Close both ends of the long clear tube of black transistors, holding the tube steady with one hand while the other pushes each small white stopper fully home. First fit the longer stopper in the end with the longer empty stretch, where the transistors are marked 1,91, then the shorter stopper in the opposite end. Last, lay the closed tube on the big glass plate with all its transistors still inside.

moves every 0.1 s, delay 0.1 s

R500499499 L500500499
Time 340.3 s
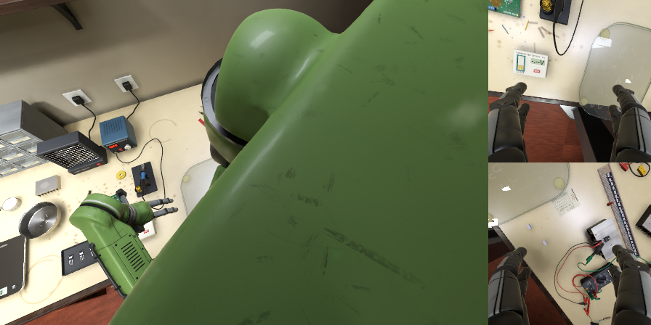C566 R534671349490599511506489599126t518426647i518574647m482574647r482426647e504630277 L423675274502599513583491555126t518574647i518426647m482426647r482574647e462637205 E432565

E510499
E535495
R501500499 L501499499 E569491
E599487
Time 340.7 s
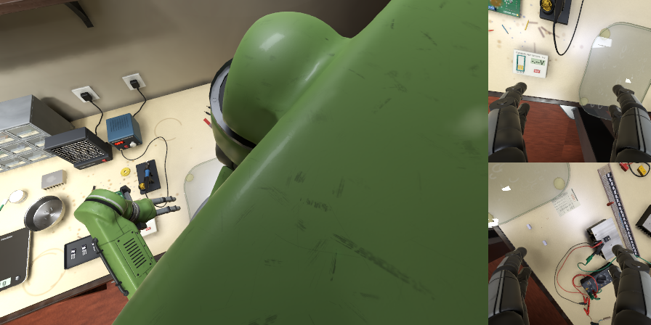C565 R542671346490599512513490599126t518426647i518574647m482574647r482426647e507630277 L426676279503599513587491549126t518574647i518426647m482426647r482574647e460637208 E436565

E614485
E609485
E585489
hold
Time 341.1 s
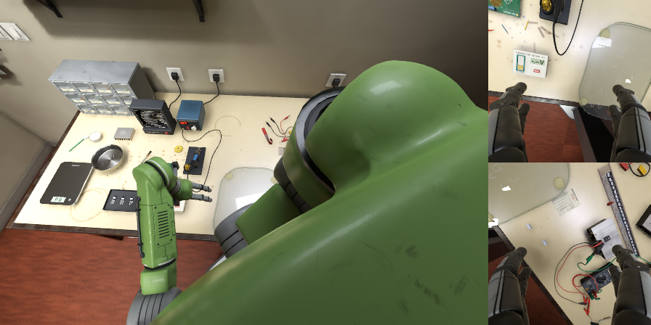C562 R587672316496599515554490583126t518426647i518574647m482574647r482426647e525631269 L453676306509599510599491507126t518574647i518426647m482426647r482574647e453638227 E461561

hold
hold
hold
hold
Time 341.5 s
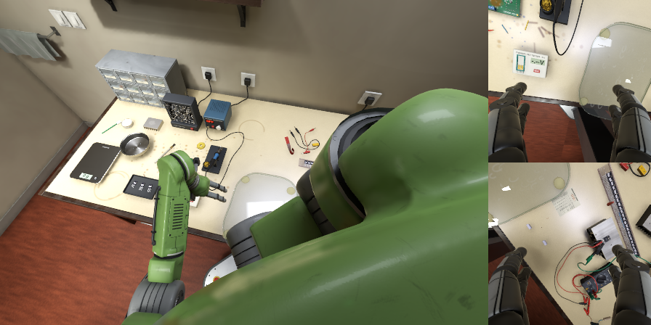C561 R597672304498599515564490576126t518426647i518574647m482574647r482426647e530631266 L463677311510599509599491494126t518574647i518426647m482426647r482574647e453638233 E468560

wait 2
R504501509499498500500t500504500i500496500m500496500r500504500 L494501502501497502500t500495500i500505500m500505500r500495500
R510503520498495500500t500510500i500490500m500490500r500510500 L488503506503493504500t500490500i500510500m500510500r500490500
R518506533498491499500t500512500i500489500m500489500r500512500 L485504508503492505500t500488500i500512500m500512500r500488500
R523508542497489499500t500510500i500489500m500489500r500511500 L484503509503491506500t500490500i500511500m500511500r500489500
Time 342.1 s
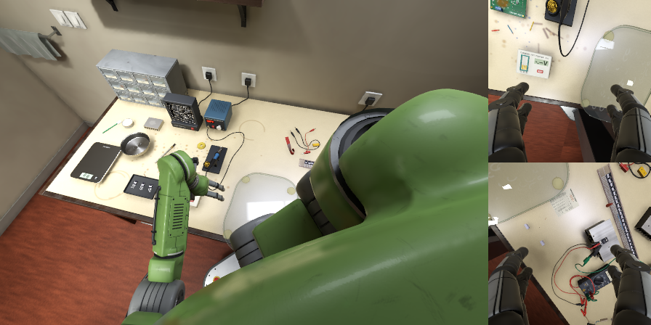C561 R599673309498599513561491578122t518431647i518569647m482569647r482431647e534632268 L461677313507599511600493499122t518569647i518431647m482431647r482569647e453639233 E468560

R526509548497488499500t500507500i500489500m500489500r500511500 L483503509504490507500t500493500i500511500m500511500r500489500
R526509550497487499500t500505500i500489500m500489500r500511500 L482503510505490507500t500495500i500511500m500511500r500489500
R526508550497487498500t500505500i500489500m500489500r500511500 L480502511506489507500t500495500i500511500m500511500r500489500
R525508549497488498500t500506500i500489500m500489500r500511500 L478501511507488507500t500494500i500511500m500511500r500489500
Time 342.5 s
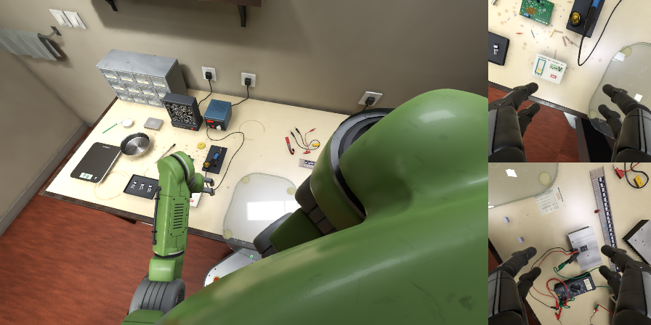C561 R608677327497600508547495588097t518442647i518555647m482555647r482445647e550632278 L453679317496599516599502512096t518558647i518445647m482445647r482555647e453640233 E468560

R525508549497488497500t500507500i500489500m500489500r500511500 L475500512508487507500t500493500i500511500m500511500r500489500
R525510549498489497500t500508500i500489500m500489500r500511500 L474500514509486508500t500492500i500511500m500511500r500489500
R522514547499490498500t500509500i500496500m500496500r500504500 L473499516511485508500t500491500i500512500m500512500r500488500
R519518543499492498500t500509500i500495500m500495500r500505500 L471497517513485509500t500491500i500512500m500512500r500488500
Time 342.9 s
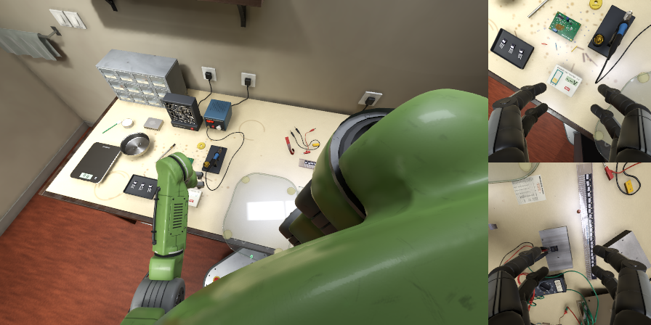C561 R620682351498600501530500595073t518452647i518541647m482541647r482460647e567627299 L441679324480595526593510534072t518548647i518460647m482460647r482540647e452642233 E468560

R513519532500494498500t500509500 L470494518515484509500t500491500i500512500m500512500r500488500
R507516520t500501500i500493499m500493499r500507499 L469492519517484508500t500491500i500505500m500505500r500495500
R502509508501499499500t500515498i500473494m500473494r500526494 L469489520520484507500t500488500i500506500m500506500r500494500
R500502502t500502500i500498500m500498500r500502500 L469487521522484507500t500488500
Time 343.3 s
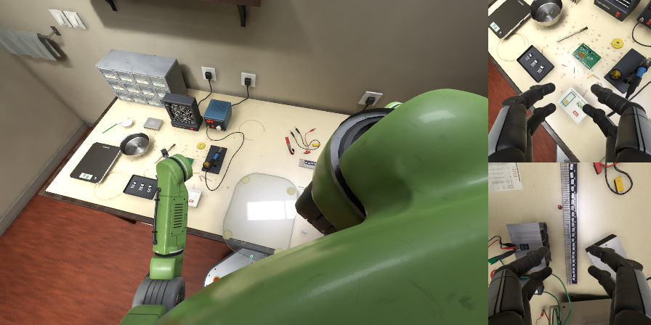C561 R624689362499600499523501597061t518460647i518537647m482537647r482463647e571624306 L430677331464586537583512554051t518538647i518471647m482471647r482529647e452643233 E468560

Rt500501500i500506501m500506501r500494501 L471483523524485506500t500496499i500508498m500508498r500492498
Rr500486502 L474481524525487505500t500484495i500526491m500526491r500474491
L477478526528489503500t500498500i500502500m500502500r500498500
L481477526529491502500t500487497i500512496m500512496r500488496
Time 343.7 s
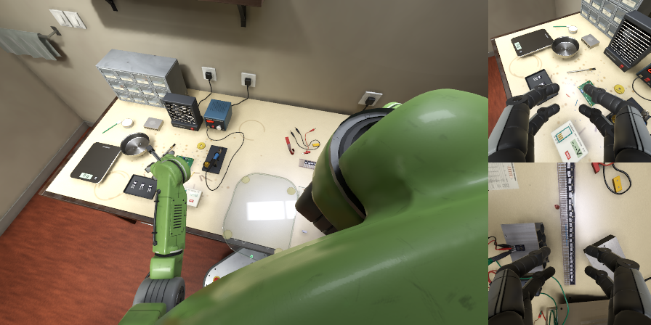C561 R624690363500600500523500597055t518463647i518534647m482534647r482466647e572624307 L417670341448568552569497572029t518526646i518481645m482481645r482519645e452645233 E468560

L486476525530494500500t500504502i500487504m500487504r500513504
R500499498 L491475524530497498500
L497475523530500496500
L502476522530503494500
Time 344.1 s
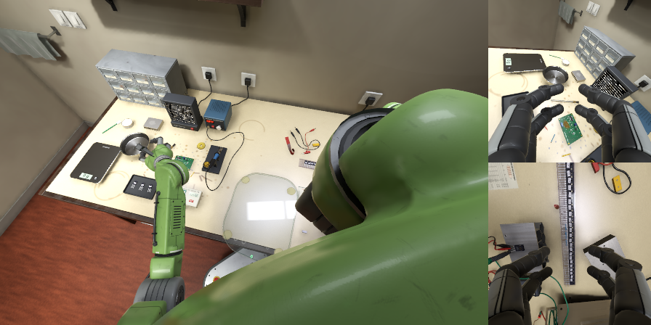C561 R624690363500600500523500597058t518463647i518536647m482536647r482463646e572624306 L411660353442542570562467571026t518522646i518480646m482480646r482520646e451646233 E468560

L508479520528507492500
L513480519526509490500
L518483517523512489500
L522487515521514488500
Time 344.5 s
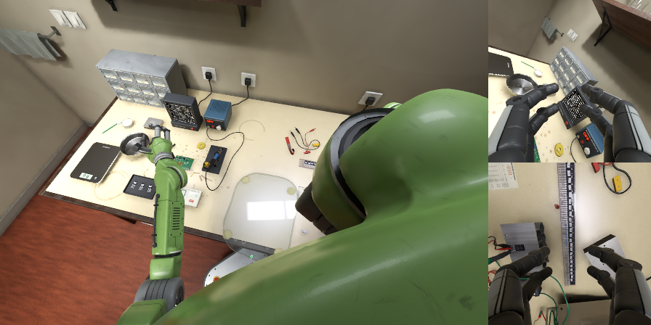C561 R624690363500600500523500597058t518463647i518536647m482536647r482463646e572624307 L414650363451517585561436547033t518525646i518476647m482476647r482524647e451647232 E468560

L524490511518516487500
L526492509515517486500
L524496505510515488500
L520500503507513490500
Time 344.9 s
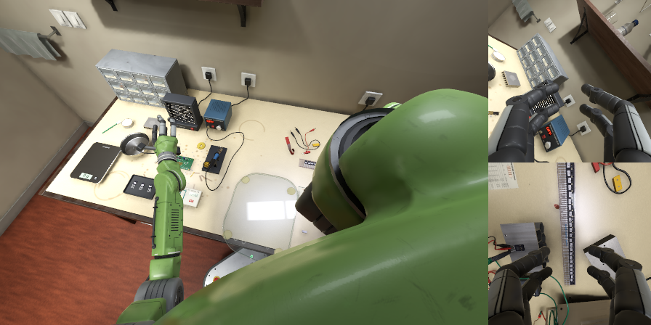C561 R624690363500600500523500597058t518463647i518536647m482536647r482463646e572624306 L424646369472500596554417516033t518525646i518476647m482476647r482525647e450648232 E468560

L518501502505511491500
L516501501504510492500
L515501499503509493500
L513501498502509494500
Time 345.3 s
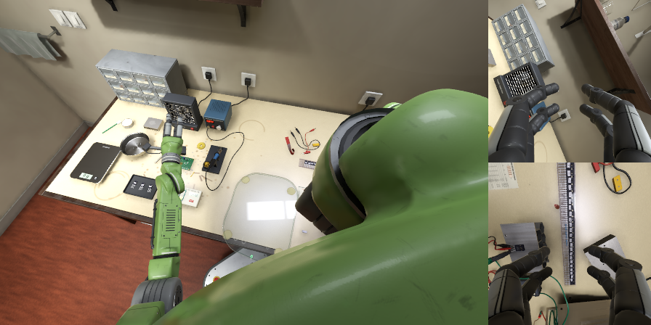C561 R624690363500600500523500597058t518463647i518536647m482536647r482463646e572624306 L433646371487495599544410501033t518525646i518476647m482476647r482525647e450645232 E468560

L514501498501509494500
L517503499501510493500
L521506498500513490500
Re501501501 L523507496499514489500e498479507
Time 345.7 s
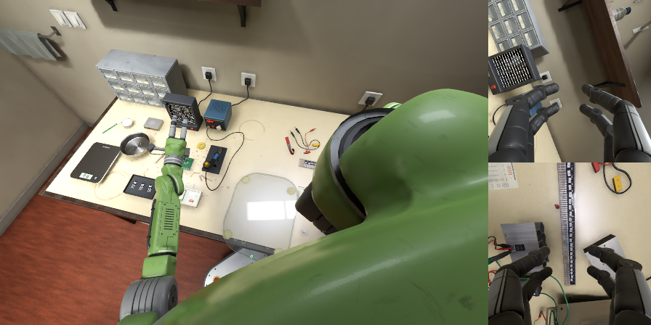C561 R624690363500600500523500597058t518463647i518536647m482536647r482463646e572624307 L439647371499493600534406494033t518525646i518476647m482476647r482525647e449636233 E468560

L522509494498514490500
L520508494497513491500
L518510493496512491500
L516508493497510492500
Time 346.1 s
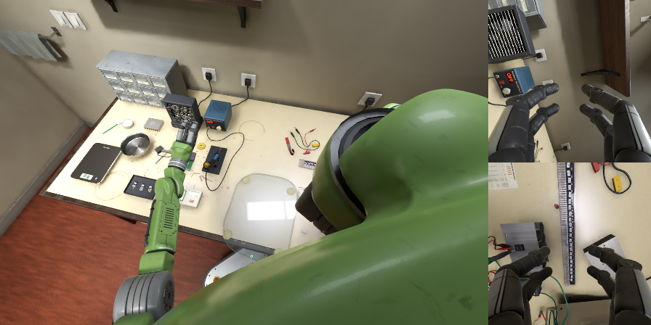C561 R624691363500600500523500597058t518463647i518536647m482536647r482463646e572626307 L449652369518495598519402491033t518525646i518476647m482476647r482525647e449630235 E468560

L514508493497509493500
L513507494496508494500
L512507494496508495500
L511507493496507495500
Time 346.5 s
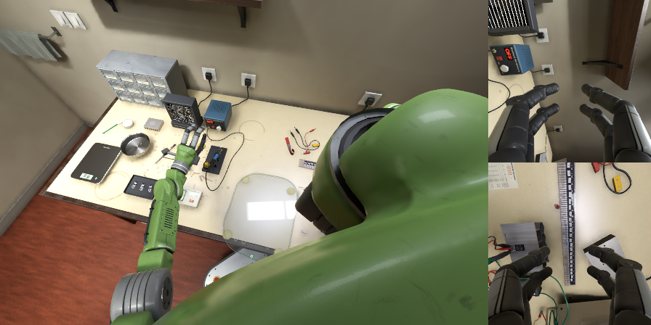C561 R624691363500600500523500597058t518463647i518536647m482536647r482463646e572626307 L456655367530497595507400495033t518525646i518476647m482476647r482525647e448628236 E468560

L510507493496507495500
L507505494497505496500
hold
L500500498
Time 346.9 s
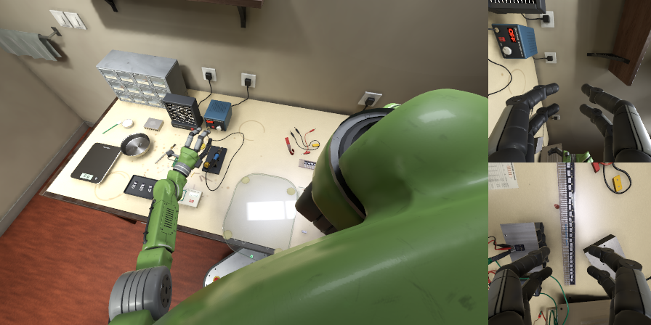C561 R624691363500600500523500597058t518463647i518536647m482536647r482463646e572626307 L460659365538500592500400500033t518525646i518476647m482476647r482525647e448627237 E468560

hold
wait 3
R499498497 L499498498
hold
L499498498
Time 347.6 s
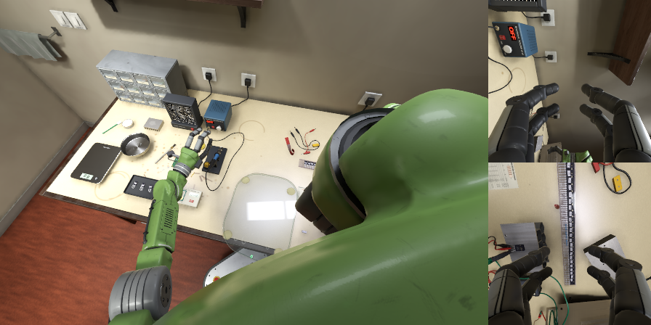C561 R624690363500600500523500597058t518463647i518536647m482536647r482463646e571626306 L460659365539500592500400500033t518525646i518476647m482476647r482525647e448627237 E468560

R500499499
hold
R500500499 L500500499
R500505499e501501501 L500505499e500504501
R499513499e501505501 L500513498e500509502
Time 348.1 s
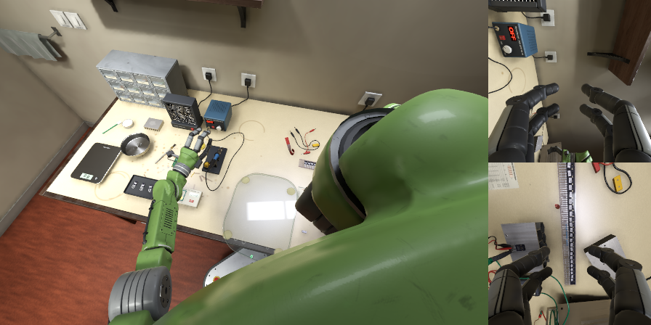C561 R624691363500600500523500597058t518463647i518536647m482536647r482463646e572626306 L460659365539500592500400500033t518525646i518476647m482476647r482525647e448627237 E468560

R499513498e501508501 L500514498e500511502
R500509498e501509501 L499510499e500509501
R500507499e501509501 L499507499e500508501
R499508499e501509501 L500508498e501509500
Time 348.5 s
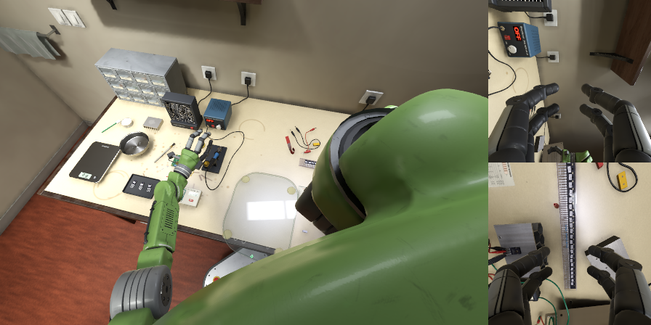C561 R624693363500600500523500597058t518463647i518536647m482536647r482463646e572626306 L460661365539500592500400500033t518525646i518476647m482476647r482525647e448628238 E468560

R499508498e501509501 L500508498e501509500
R500507498e501508501 L500508499e500509500
R500507498e501508501 L499508499e500509501
R500507499e501508501 L499507499e500508500
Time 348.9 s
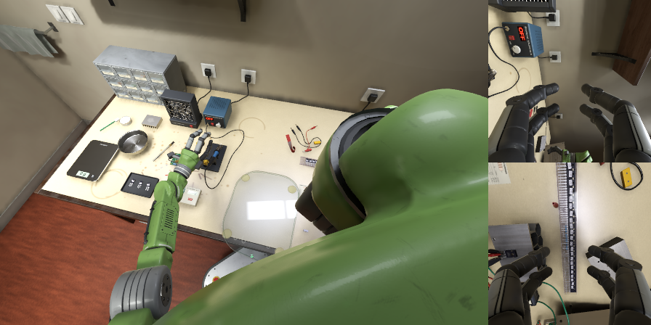C561 R624693363500600500523500597058t518463647i518536647m482536647r482463646e572626306 L460661365539500592500400500033t518525646i518476647m482476647r482525647e448628238 E468560

R499505499e501508501 L499504499e501507499
Re501507501 Le501505499
Re501504501 L500499498e501503499
hold
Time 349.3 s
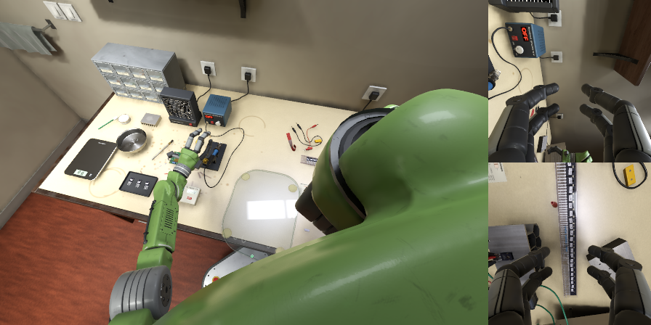C561 R624692363500600500523500597058t518463647i518536647m482536647r482463646e572626306 L460659365539500592500400500033t518525646i518476647m482476647r482525647e448628237 E468560

hold
R500512498e501507500 Le500504500
R501525497
R501534496500499500500
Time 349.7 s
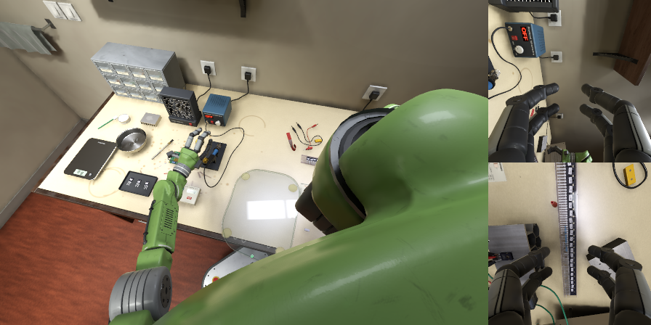C561 R624692363500600500523500597058t518463647i518536647m482536647r482463646e572626307 L460658365539500592500400500033t518525646i518476647m482476647r482525647e448627237 E468560

R502534498
R500531498
R500522499
R499515499
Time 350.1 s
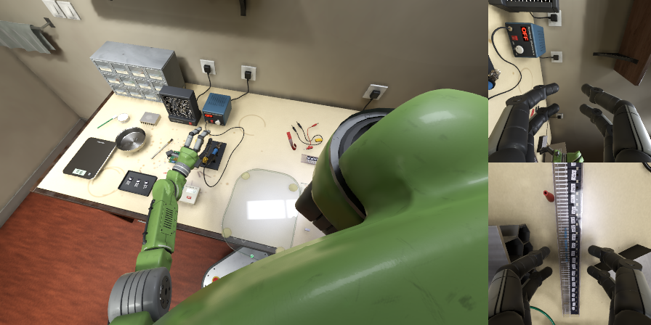C561 R625706362500600499522501597058t518463647i518536647m482536647r482463646e573627307 L460658364539500592500400500033t518525646i518476647m482476647r482525647e448627237 E468560

R499512498
R499510498
R499510498
R500506499
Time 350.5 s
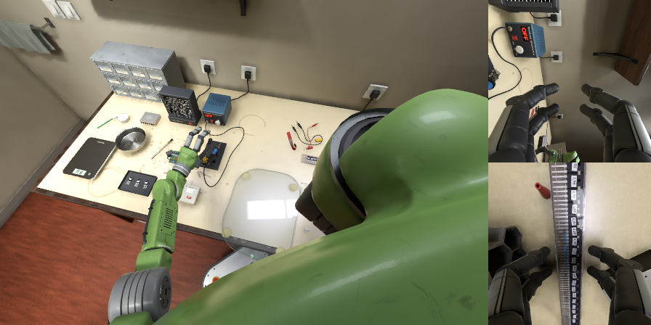C561 R625712362500600500522500598058t518463647i518536647m482536647r482463646e574627308 L460658364539500592500400500033t518525646i518476647m482476647r482525647e448627237 E468560

Rm500502500
Ri500502500
hold
Rt500501500i500503501m500503501r500501501
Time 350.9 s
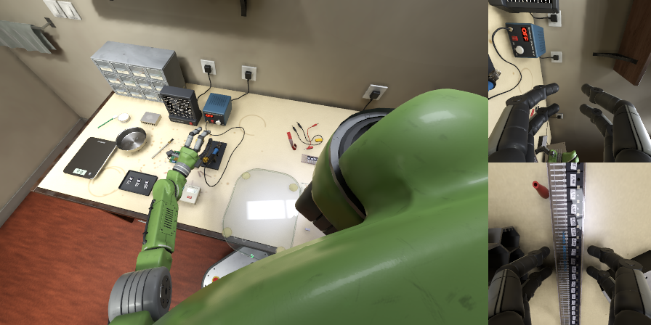C561 R626712363500600500522500598057t518463647i518535646m482536646r482462646e575627310 L461658365539500592500400500033t518525646i518476647m482476647r482525647e449627238 E468560

R499502497m500503501
R499499497t500503500i500499501m500499501r500503501
R500499498t500508500i500492500m500492500r500508500
Rt500512500i500488500m500488500r500512500
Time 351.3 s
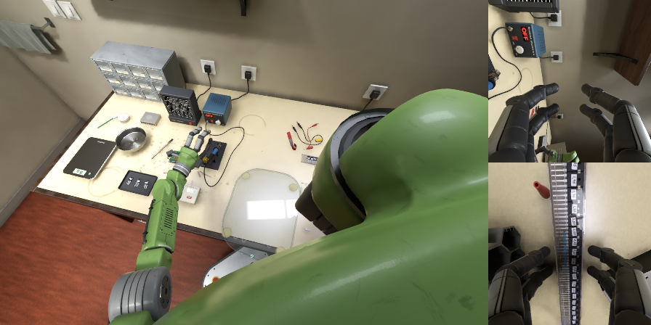C561 R625712363500600500522500597057t518464647i518536647m482537647r482464647e574627309 L461658365539500592500400500033t518525646i518476647m482476647r482525647e448627237 E468560

Rt500505500i500496500m500495500r500505500
Rt500516495i500477493m500477493r500523493
Rt500529487i500458480m500459480r500541480
Rt500539479i500447466m500447467r500552467
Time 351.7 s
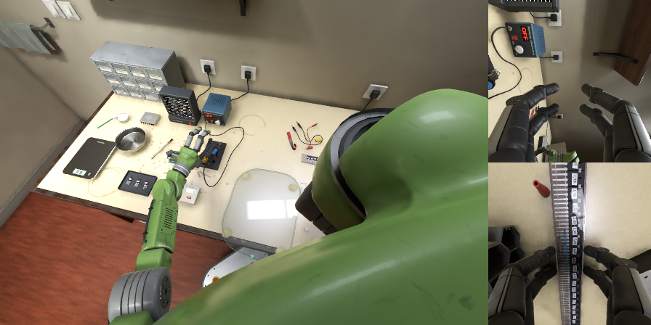C561 R625712362500600500522500598040t518472647i518529646m482528647r482472646e574627308 L460658365539500592500400500033t518525646i518476647m482476647r482525647e448627237 E468560

Rt500536481i500451470m500451470r500549470 L500500499
Rt500530485i500456474m500456474r500546473
Rt500527486i500459476m500459476r500543475
Rt500526487i500461478m500461478r500542477
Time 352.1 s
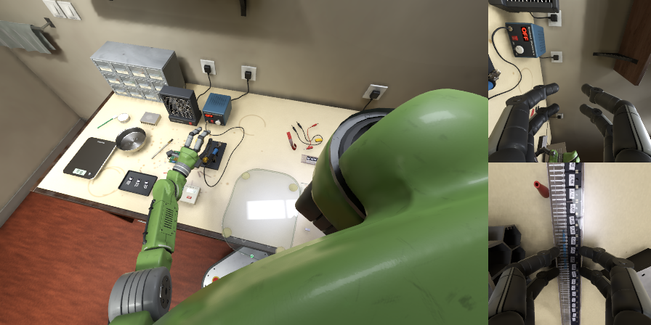C561 R626711363500600500522500597028t518479644i518522645m482523645r482476645e574627309 L460658365539500592500400500033t518525646i518476647m482476647r482525647e448627237 E468560

R498501498t500524489i500463481m500463481r500539480
R498491498m500464481
R497477498t500523490i500464482m500464482r500538481
R491462500i500465482m500465482
R481454500500501500500t500522490i500465483m500466483r500537482
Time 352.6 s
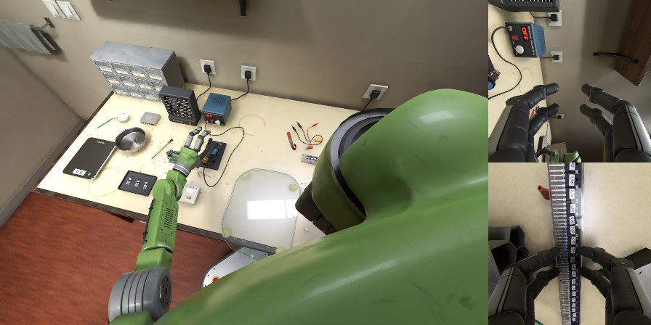C561 R624705362500600500522500598028t518479644i518522645m482523645r482476645e571628306 L460658364539500592500400500033t518525646i518476647m482476647r482525647e448627236 E468560

R469455500500502500500
R461461501500503500500t500521491i500466484m500467484r500535483
R457466503500503501500i500467484
R456469504500503501500t500520491r500535484
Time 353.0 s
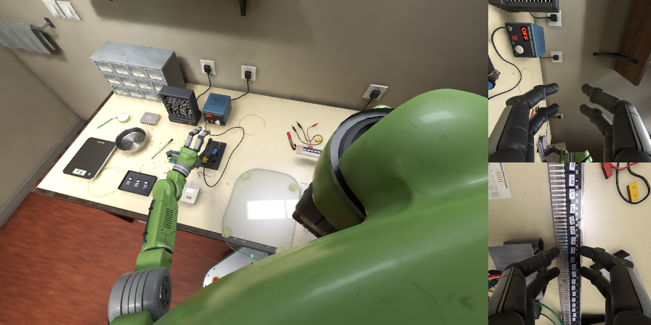C561 R613690363501600500524499597028t518479644i518522645m482523645r482476645e564630303 L460658365539500592500400500033t518525646i518476647m482476647r482525647e448627237 E468560

R454473506i500468484m500468484r500534484 L500499499
R451477507
R449479508
R449482509
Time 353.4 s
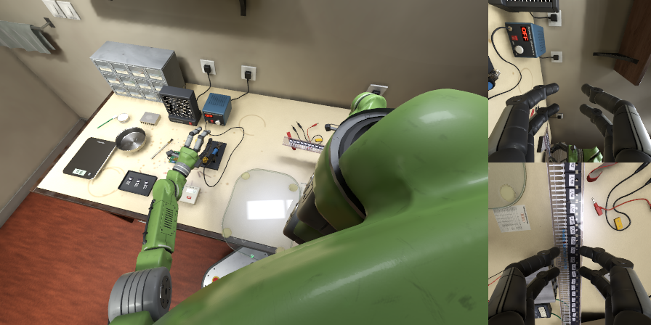C561 R595679365501600501527499596028t518479644i518522645m482522645r482476645e555631299 L460658365539500592500400500033t518525646i518476647m482476647r482525647e448627237 E468560

R448482510
R448482510
R449483509
R449483509
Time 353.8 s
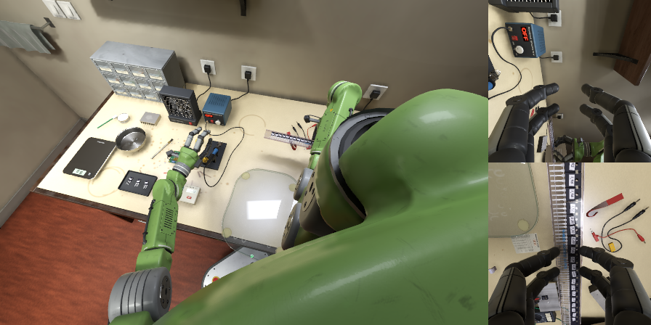C561 R574672369501600500527499596028t518479644i518522645m482522645r482476645e547630299 L460658365539500592500400500033t518525646i518476647m482476647r482525647e448627237 E468560

R449483509
R449483509
R449485509
R448488510
